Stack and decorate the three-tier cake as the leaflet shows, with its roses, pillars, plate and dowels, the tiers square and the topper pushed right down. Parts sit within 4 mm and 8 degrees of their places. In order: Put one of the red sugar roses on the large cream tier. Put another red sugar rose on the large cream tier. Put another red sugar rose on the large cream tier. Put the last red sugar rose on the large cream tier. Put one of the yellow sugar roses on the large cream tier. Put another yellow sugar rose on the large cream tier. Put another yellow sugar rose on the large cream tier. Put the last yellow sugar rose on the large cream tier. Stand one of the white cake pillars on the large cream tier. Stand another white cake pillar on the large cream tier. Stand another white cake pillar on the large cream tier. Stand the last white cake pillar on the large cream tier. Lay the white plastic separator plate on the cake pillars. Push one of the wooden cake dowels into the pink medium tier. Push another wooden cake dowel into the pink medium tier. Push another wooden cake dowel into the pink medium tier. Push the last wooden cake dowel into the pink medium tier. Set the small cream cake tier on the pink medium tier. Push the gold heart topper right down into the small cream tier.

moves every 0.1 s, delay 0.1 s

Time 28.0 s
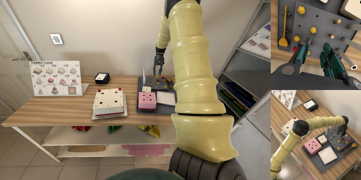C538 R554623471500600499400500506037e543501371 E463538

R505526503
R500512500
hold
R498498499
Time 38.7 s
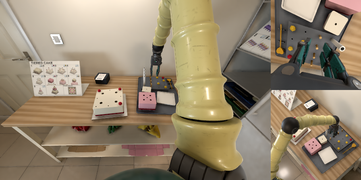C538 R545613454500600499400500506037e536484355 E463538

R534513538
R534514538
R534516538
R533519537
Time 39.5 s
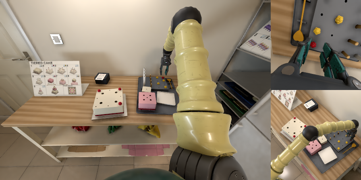C538 R573630485500600499400500507037e554515379 E463538

R501511503
R498501499
hold
hold
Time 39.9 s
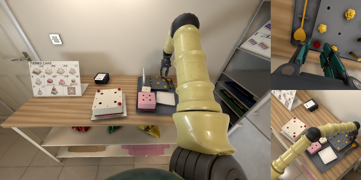C538 R573635486500600499400500507037e553520381 E463538

hold
hold
R499499499
R499500499500499500500
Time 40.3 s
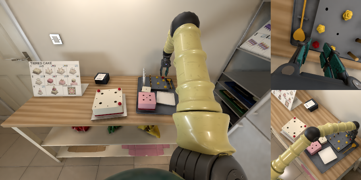C538 R574634486500600500400500507037e554519381 E463538

R500502500
hold
hold
hold
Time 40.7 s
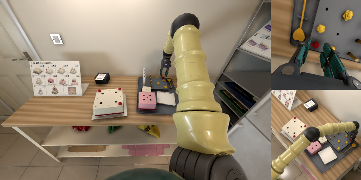C538 R574635487500600500400500506037e555520382 E463538

R498506498
R499514498
R499518499
R499515500
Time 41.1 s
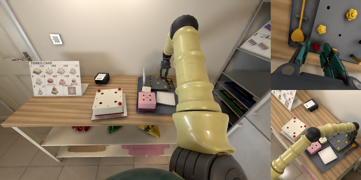C538 R574639486500600500400500506037e555521383 E463538

R500508500
hold
hold
R499499499500500500476
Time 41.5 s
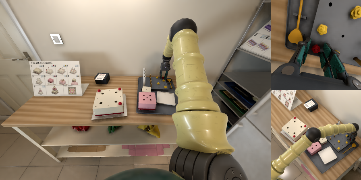C538 R574643487500600500400500506037e555524384 E463538

hold
hold
hold
R500497499
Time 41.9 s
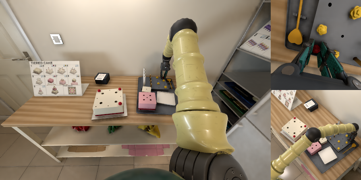C538 R574642487500600500400500506020e556524384 E463538

R501487500
R500474500500500500490
R498466499
R498467498
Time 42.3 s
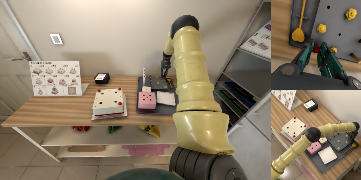C538 R574635487500600500400500506020e555521382 E463538

R499480498
R499493499
hold
hold
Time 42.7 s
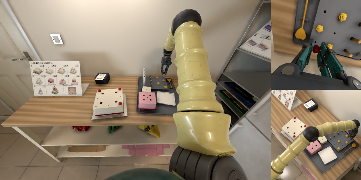C538 R574628487500600500400500506020e556517381 E463538

hold
hold
hold
hold
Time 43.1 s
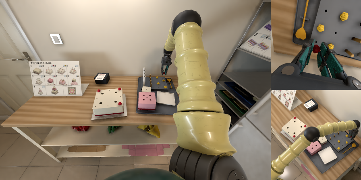C538 R574629487500600499400500506020e555517380 E463538

hold
hold
hold
R502500500
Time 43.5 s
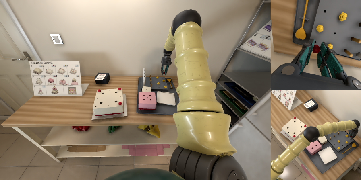C538 R574628487500600500400500506020e556517381 E463538

hold
hold
hold
R490489492
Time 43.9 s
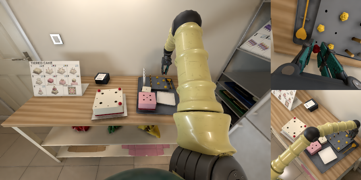C538 R574629487500600500400500506020e555517380 E463538

R482481485
R473473477
R466470471e478466478
R461470468
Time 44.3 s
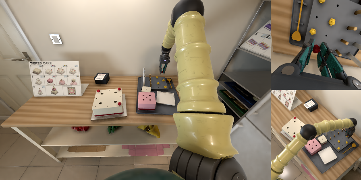C538 R565621479500600500400500506020e550508374 E463538

R459473467
R459477466
R460481467
R462486469
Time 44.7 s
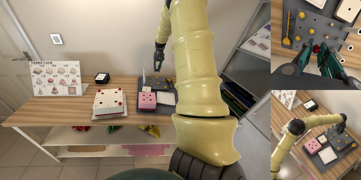C538 R549609466501600501400501506020e541492364 E463538

R463490469499501501500
R459490467
R456487464
R457489464
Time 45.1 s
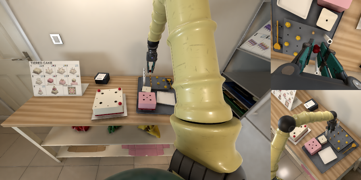C538 R531605451500600501400500506020e530482352 E463538

R458492466
R459495466
R457496465
R457496465
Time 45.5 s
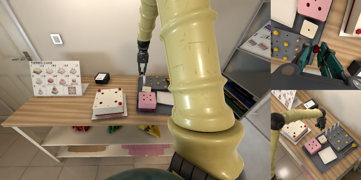C538 R513602436500600500400500506020e519474339 E463538

R458497465
R459498466
R458500466e474494474
R457501465
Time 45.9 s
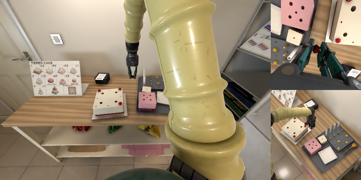C538 R494601421500600500400500506020e509470327 E463538

R457501465
R458502465
R458504466
R458505466
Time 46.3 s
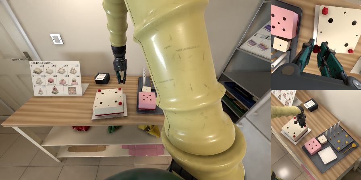C538 R475602405501600500400500506020e497468316 E463538

R458506466
R459507465
R459508466
R459510467e484503483
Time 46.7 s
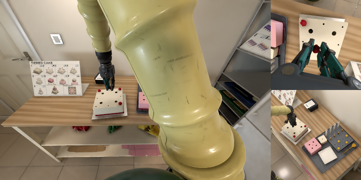C538 R457605390501600500400501506020e487468305 E463538

R459513467e497500496
R462516468e501500504
R466519472e501502509
R476520481e498505511
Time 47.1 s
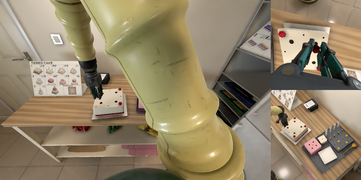C538 R440612376501600500400501506020e482470300 E463538

R487517490
R496510496
hold
hold
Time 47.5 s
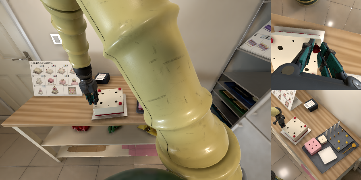C538 R435618371500600500400500506020e480472303 E463538

hold
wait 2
R500500501
R501501502
hold
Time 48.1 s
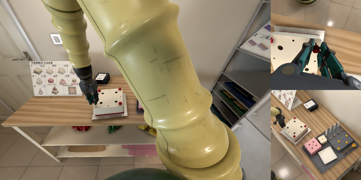C538 R435618372500600500400500506020e481472304 E463538

hold
hold
R499504499
R499509499
R500512500
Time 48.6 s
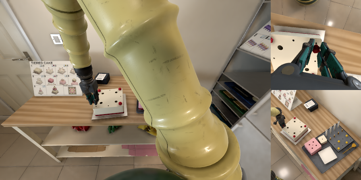C538 R435618372500600500400500506020e480472305 E463538

R500513500
R500515499
R500515499500500500517
R500509500
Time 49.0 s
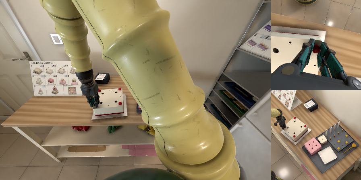C538 R435624372500600500400500506020e478475308 E463538

R500503500
hold
hold
R500500500
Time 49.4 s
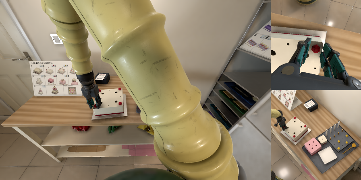C538 R435627372500600500400500506037e477476309 E463538

hold
hold
R501488500
R503476502
R513469506
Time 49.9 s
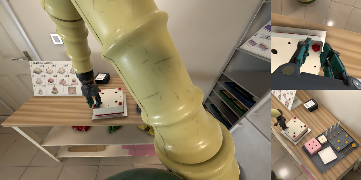C538 R435624372500600500400500506037e478475308 E463538

R523470512
R534476518
R541483522
R545489523
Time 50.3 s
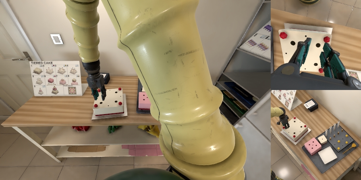C538 R447612379500600500400500506037e488468306 E463538

R546493524
R546496525
R546498525
R546500524
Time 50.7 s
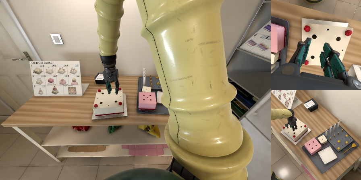C538 R467609389500600500400500506037e502465312 E463538

R546501524
R546503525
R546504525
R546505525
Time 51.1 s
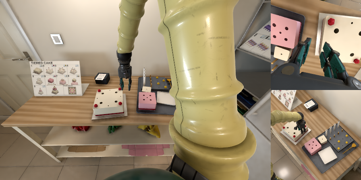C538 R490610402500600500400500506037e517465323 E463538

R546505524
R546506524
R545507525
R545508525
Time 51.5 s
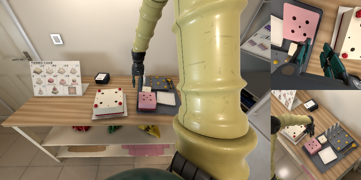C538 R508612412500600500400500506037e526467330 E463538

R545508524
R546509524
R545510524
R544511524
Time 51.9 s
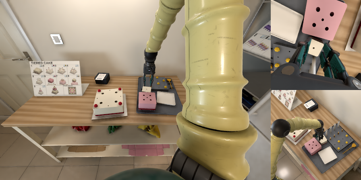C538 R531617424500600499400500506037e541473341 E463538

R544511524
R545511524
R545512524
R544514524
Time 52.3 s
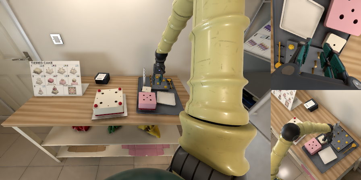C538 R549621433500600499400500506037e550477347 E463538

R543516523
R540518522
R536519519
R524518513
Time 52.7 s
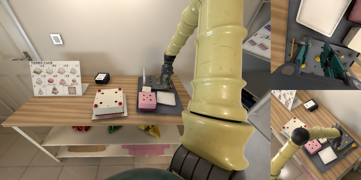C538 R567629443500600499400500506037e562486356 E463538

R512515507
R503508502
hold
hold
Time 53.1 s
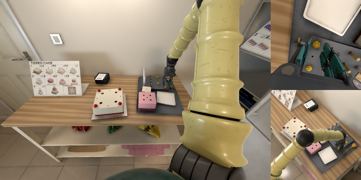C538 R572635446500600500400500506037e566492360 E463538

hold
R500500500
hold
R500504499
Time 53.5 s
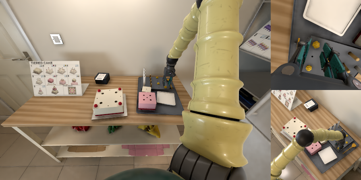C538 R572635446500600500400500506037e566492361 E463538

R500512499
R500518499
R500517500
R499511499
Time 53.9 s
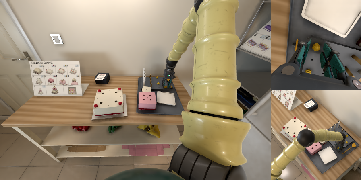C538 R573640446500600500400500506037e566495363 E463538

R499504499
hold
hold
R500499500500500500476
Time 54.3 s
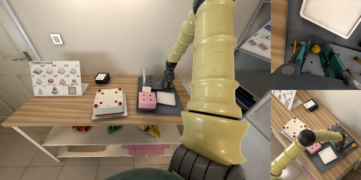C538 R573643446500600500400500506037e566497365 E463538

hold
hold
hold
hold
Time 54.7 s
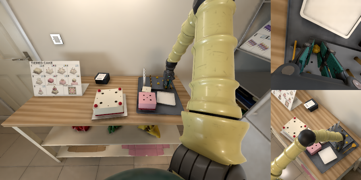C538 R573643446500600500400500506020e566496365 E463538

hold
R499493499
R499480499500500500490e503490490
R500470499
R500467499
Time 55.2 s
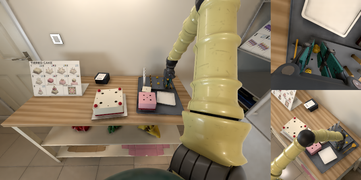C538 R573637446500600500400500506020e567494362 E463538

R499475500
R499488500
R500498500
hold
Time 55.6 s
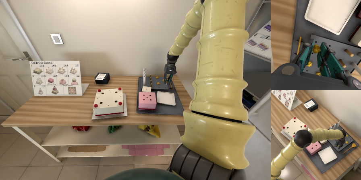C538 R573628446500600500400500506020e566489358 E463538

hold
hold
hold
R499499498
hold
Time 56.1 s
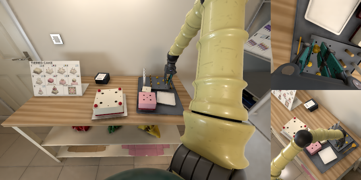C538 R573629446500600500400500506020e566489358 E463538

hold
hold
hold
R488493497
R475486494
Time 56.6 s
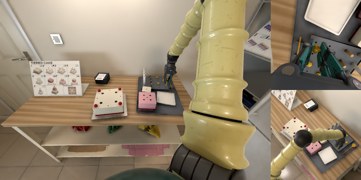C538 R572629446500600500400500506020e566489358 E463538

R462481490
R452479487
R448479487
R447482487
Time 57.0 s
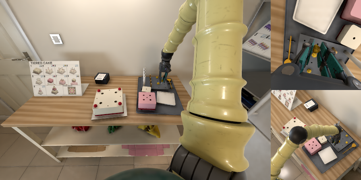C538 R557622442500600500400500506020e555483352 E463538

R449486488
R449489488
R447489487
R446489486
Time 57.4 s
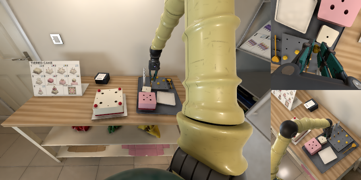C538 R534615437500600500400500506020e541477347 E463538

R447490487
R447492488
R447493487
R446494487
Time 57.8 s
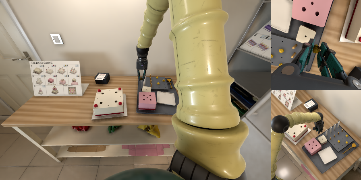C538 R511611431501600500400501506020e527474342 E463538

R446495487
R446496487
R446498487
R447499488
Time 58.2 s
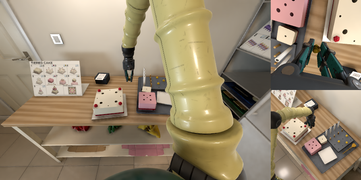C538 R487609425501600500400501506020e512474337 E463538

R447501488
R447504487
R450508488
R455512489
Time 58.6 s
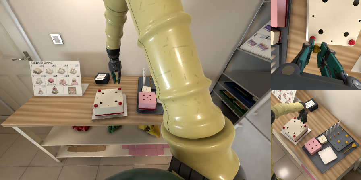C538 R463610420501600500400501506020e498477333 E463538

R469516492
R485516496
R496510499
hold
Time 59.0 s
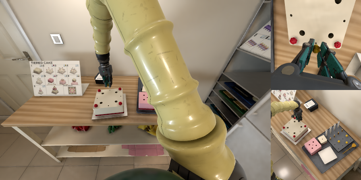C538 R449616416501600500400501506020e489481333 E463538

hold
hold
hold
hold
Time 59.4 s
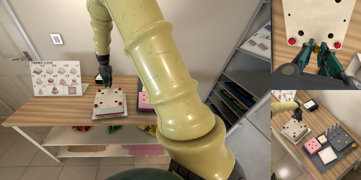C538 R449617416500600500400500506020e489482333 E463538

R501500500
R501500501
hold
R500500500
hold
